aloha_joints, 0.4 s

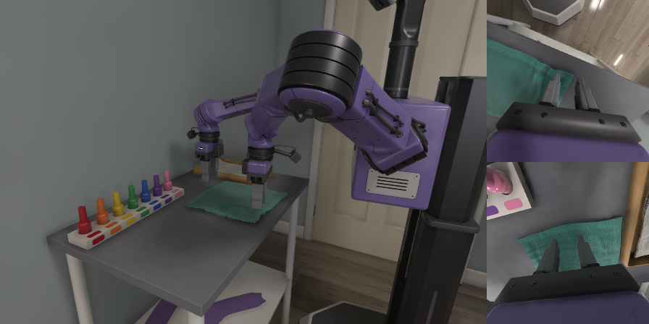R joints 104 -10 64 48 -31 -96 -92, 571 73 65, -1 0 -100, -14 -99 0, 36. L joints 141 55 40 136 -51 -81 94, 358 201 67, 0 1 -100, -9 100 1, 31. Torso joints 628. Base. Camera 159 861 390, 33 -90 -29, -94 -35 2
[2.469, 0.955, 0.694, 2.374, -0.886, -1.419, 1.641, 0.32, 1.816, -0.168, 1.121, 0.834, -0.546, -1.670, -1.598, 0.38, 0.628, 0.000, 0.000, 0.000]

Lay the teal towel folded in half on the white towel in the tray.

[2.288, 0.631, 0.886, 2.266, -0.880, -1.268, 1.624, 0.37, 1.753, -0.188, 1.097, 0.806, -0.596, -1.613, -1.642, 0.38, 0.630, 0.000, 0.000, 0.000]
